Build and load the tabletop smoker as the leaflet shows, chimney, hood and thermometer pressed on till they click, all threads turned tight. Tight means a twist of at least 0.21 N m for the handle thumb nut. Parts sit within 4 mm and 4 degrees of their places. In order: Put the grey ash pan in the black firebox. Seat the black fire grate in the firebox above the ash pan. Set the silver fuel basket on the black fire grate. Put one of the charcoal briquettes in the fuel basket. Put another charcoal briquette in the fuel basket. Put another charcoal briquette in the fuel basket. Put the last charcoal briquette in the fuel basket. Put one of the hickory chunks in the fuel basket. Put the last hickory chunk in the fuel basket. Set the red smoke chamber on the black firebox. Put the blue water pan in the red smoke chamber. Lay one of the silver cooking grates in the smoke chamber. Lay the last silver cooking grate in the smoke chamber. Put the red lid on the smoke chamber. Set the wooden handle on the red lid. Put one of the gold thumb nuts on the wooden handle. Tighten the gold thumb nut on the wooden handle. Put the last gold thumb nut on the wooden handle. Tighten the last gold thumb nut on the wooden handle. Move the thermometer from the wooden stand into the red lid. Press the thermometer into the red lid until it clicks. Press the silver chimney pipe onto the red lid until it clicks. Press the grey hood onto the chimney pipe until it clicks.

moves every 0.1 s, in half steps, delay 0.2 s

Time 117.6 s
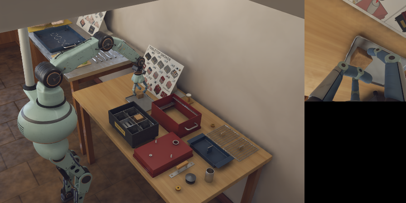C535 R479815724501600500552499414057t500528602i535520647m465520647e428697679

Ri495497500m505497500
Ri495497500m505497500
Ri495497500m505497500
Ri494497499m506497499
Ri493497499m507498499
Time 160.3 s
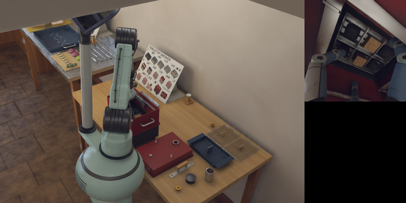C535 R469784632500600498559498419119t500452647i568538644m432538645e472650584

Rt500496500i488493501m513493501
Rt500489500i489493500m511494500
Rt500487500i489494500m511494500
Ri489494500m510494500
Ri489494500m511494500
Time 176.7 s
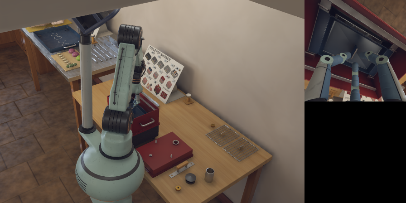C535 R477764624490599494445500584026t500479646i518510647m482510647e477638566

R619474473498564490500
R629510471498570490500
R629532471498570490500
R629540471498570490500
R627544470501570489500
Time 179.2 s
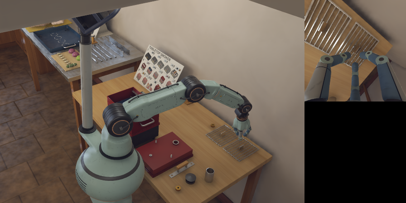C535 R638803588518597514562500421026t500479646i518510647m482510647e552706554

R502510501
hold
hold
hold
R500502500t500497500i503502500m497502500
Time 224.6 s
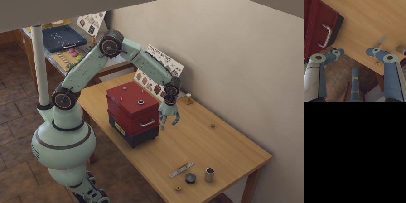C535 R528764563493599509560511421061t500461647i534519647m467519647e462654568

R570594433491500491500t500505499i494497499m506497499
R555608448493500492500t500499501i503502501m497502501
R537612465494498494500
R520600479t500498500
R509572491497500496500
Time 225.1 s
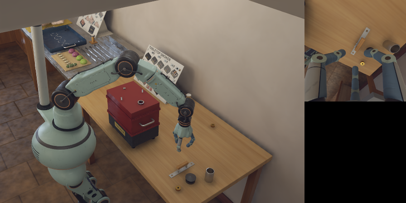C535 R546788546499600501561502421054t500464647i529517646m470517646e479677560

R504542497
hold
hold
R499500502
R500504500
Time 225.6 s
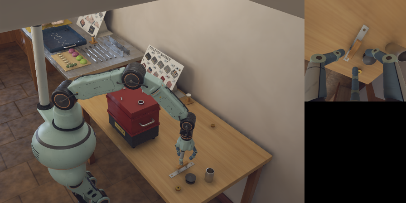C535 R548802544500600500561500421058t500463646i532518647m468519647e482684559

R500520500
R500538500
R500548500
R500548500
R500538500
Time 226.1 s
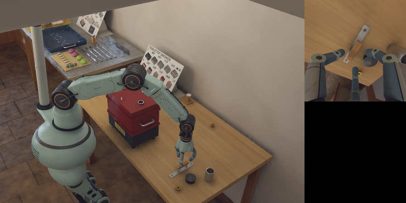C535 R548807544500600500561499421058t500463646i532518647m468519647e484689559

R500526500
R500514500
R500504500
hold
hold
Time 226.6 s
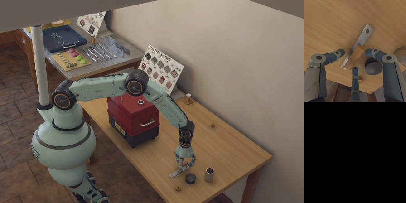C535 R548815544500600500561499421058t500463646i532518647m468519647e485693559

Rt500510501i491495500m509495500
Rt500510503i490494500m510494500
Rt500518498i490494500m510494500
Rt500520495i492495499m508495499
Rt500522493i494496499
Rt500519494i492495498m505497499
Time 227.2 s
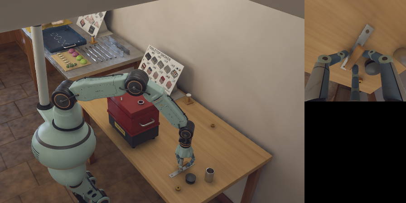C535 R548815544500600500561499421034t500478647i522513647m477513647e485693559

Rt500517495i490491498m507493499
Rt500518494i491487497m509488497
Rt500519493i491482495m509484496
Ri491479492m510480493
Rt500520491m510479492
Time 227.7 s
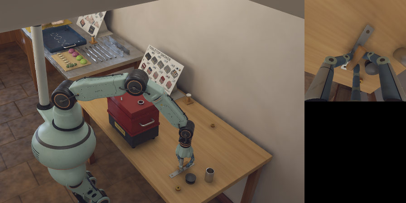C535 R548814544500600500561499421027t500486647i519516649m480516649e485693559

hold
R500500500
R500486500
R500466500
R500432500
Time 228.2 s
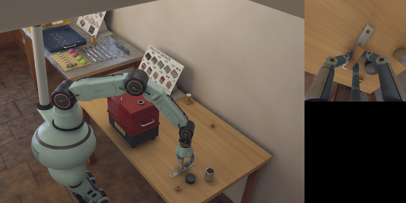C535 R548814544500600500561500421026t500483649i519513648m480513648e485692559

R500404500
R500390500
R500382500
R495380504
R489382512
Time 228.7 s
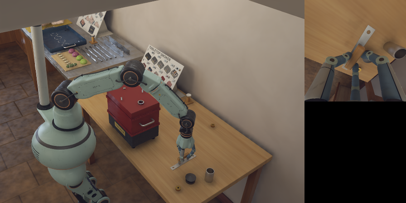C535 R548792544501600499561499421026t500482650i519512648m480512648e478675560

R478386524
R466394538
R454406552502502501500
R443420565
R432438572
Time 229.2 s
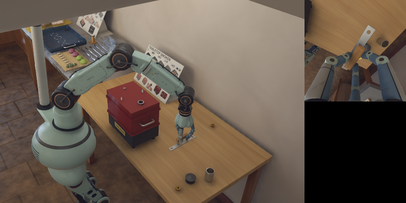C535 R540759553501600500561499420026t500482650i519512648m480512648e463656566

R425450580499500502500
R422458586
R422466586
R422468587
R422466587501502503500
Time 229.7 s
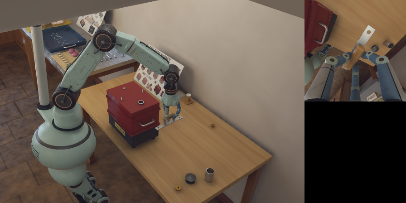C535 R523747571502600499560498420026t500482650i519512648m480512648e444640576

R422466586
R422468586
R422468586
R422466586
R422466586
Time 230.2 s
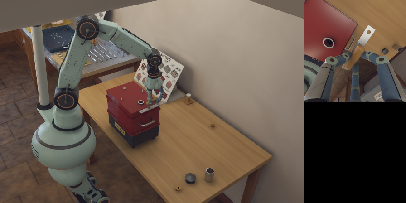C535 R501738594501600499560498420026t500482650i519512648m480512648e424632581

R422470587501502503500
R423480584
R429494578
R454524552
R479544527
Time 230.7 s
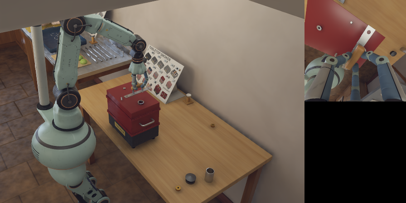C535 R480731617501600499559498419026t500482650i519512648m480512648e411629581

R495534509
hold
R498500499
hold
R500500500502500501500
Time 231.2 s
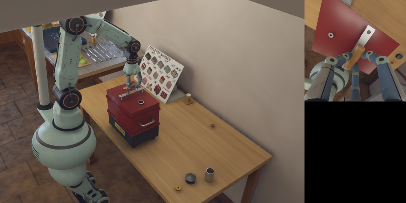C535 R475737622500600499559499419026t500482650i519512648m480512648e413629582

R504506502509500505500
R504510502514500508500
R502508501511500506500
hold
hold
